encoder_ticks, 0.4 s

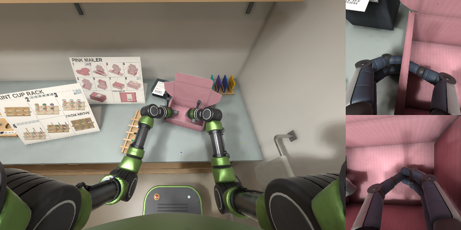R joints -5 0 103 36 -69 99, 571 -126 23, 41 -4 -91, -25 -97 -7, 0, tips 0 -6 145, 12 3 146, -12 2 145. L joints -14 8 89 42 -64 66, 630 23 20, 66 -12 -74, -24 -97 -6, 5, tips 0 14 128, 12 -8 128, -12 -8 130. Torso joints 629. Base. Head 0 58. Camera 99 0 801, 53 0 -85, 0 -100 0
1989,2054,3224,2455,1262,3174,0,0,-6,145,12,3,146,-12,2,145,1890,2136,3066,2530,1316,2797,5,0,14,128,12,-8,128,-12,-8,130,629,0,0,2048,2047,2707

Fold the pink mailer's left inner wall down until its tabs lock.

1989,2055,3218,2456,1262,3174,0,0,-4,144,12,2,145,-12,2,146,1890,2142,3033,2541,1335,2772,0,0,10,126,12,-4,128,-12,-4,128,628,0,0,2048,2048,2707
